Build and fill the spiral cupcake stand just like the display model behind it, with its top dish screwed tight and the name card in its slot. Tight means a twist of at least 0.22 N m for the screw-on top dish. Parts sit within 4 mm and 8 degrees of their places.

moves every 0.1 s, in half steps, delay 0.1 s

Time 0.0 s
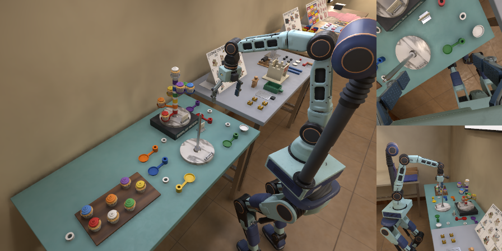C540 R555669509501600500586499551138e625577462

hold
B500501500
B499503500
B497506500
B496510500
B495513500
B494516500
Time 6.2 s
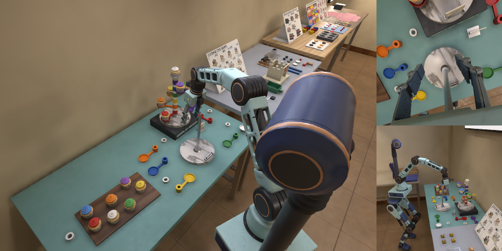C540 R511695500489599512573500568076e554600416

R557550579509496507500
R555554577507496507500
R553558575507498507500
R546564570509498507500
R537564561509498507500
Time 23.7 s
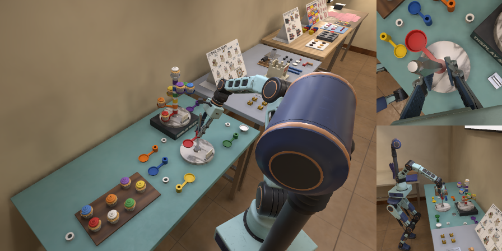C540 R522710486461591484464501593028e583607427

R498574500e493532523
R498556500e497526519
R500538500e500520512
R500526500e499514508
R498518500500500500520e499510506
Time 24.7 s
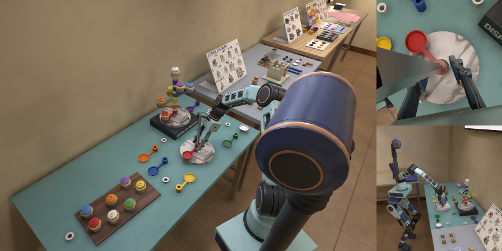C540 R522730486461591484464501593048e582616433

hold
R513488504
R525474505
R538458501
R547450487
R548450457
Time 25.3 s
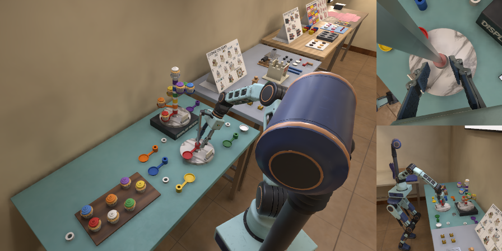C540 R527725486461591484464501593048e585613431

R540456422
R514472395
R486488387
R458496391498500498500
R439496395
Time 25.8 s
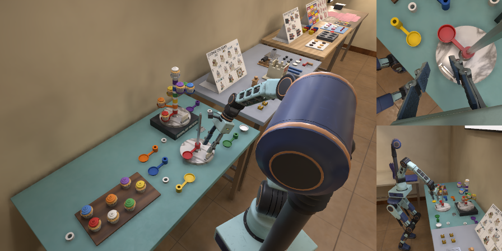C540 R533716465461591485464500593048e591596415

R424498404
R419500410
R413498413500500500500
R409498416
R410498420
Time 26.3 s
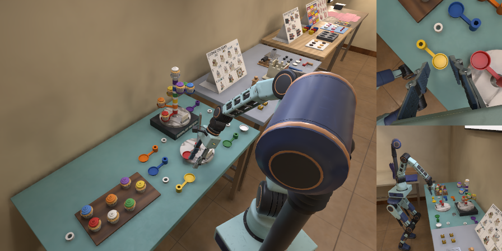C540 R513716438461591485464500593048e581588406

R404500423498500500500
R403500425
R403500427
R403498427
R403500429
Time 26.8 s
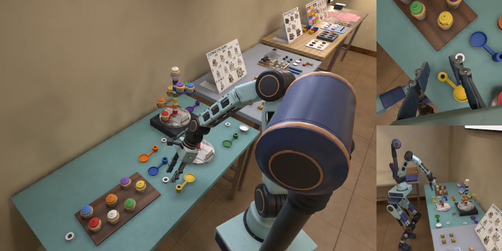C540 R488716417462591485465500594048e566586402

R401500429
R399502431
R399502431
R399504429
R399504431
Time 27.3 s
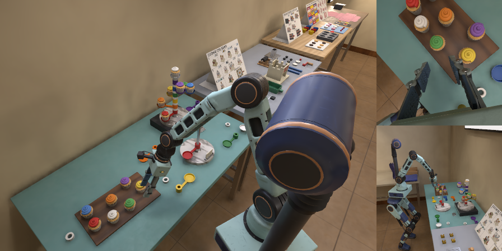C540 R461716398462591485465500593048e546588396

R400506433500502502500
R398508436
R394508438
R393512440
R395516444501500504500e425546454
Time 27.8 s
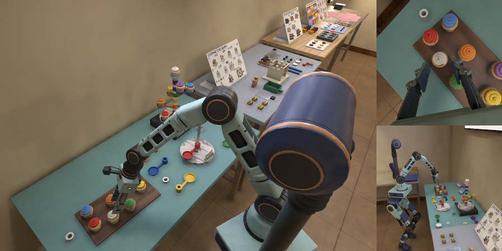C540 R433718379461591485465500594048e524595386

R394524448
R394530450
R403538457
R418542465
R440544476
